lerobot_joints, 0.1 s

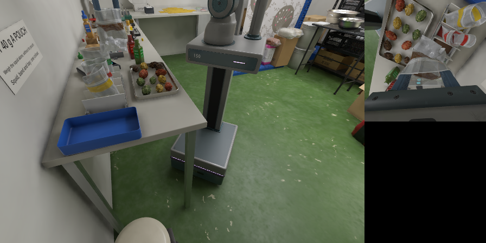R joints 92 31 60 104 -35 65 86, 370 -363 1115, -5 -5 -100, 96 -27 -3, 63. Torso joints 602. Base. Camera 938 191 1236, -69 -30 -66, -40 92 0
{"j1.pos": 92.4, "j2.pos": 31.4, "j3.pos": 60.4, "j4.pos": 103.6, "j5.pos": -34.6, "j6.pos": 64.7, "j7.pos": 86.5, "grip.pos": 57, "t1.pos": 601.7, "forward.pos": 0.0, "left.pos": 0.0, "turn_left.pos": 0.0}

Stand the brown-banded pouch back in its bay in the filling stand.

{"j1.pos": 81.5, "j2.pos": 36.0, "j3.pos": 53.9, "j4.pos": 97.5, "j5.pos": -42.6, "j6.pos": 68.6, "j7.pos": 94.8, "grip.pos": 58, "t1.pos": 602.2, "forward.pos": 0.1, "left.pos": 0.0, "turn_left.pos": 0.0}
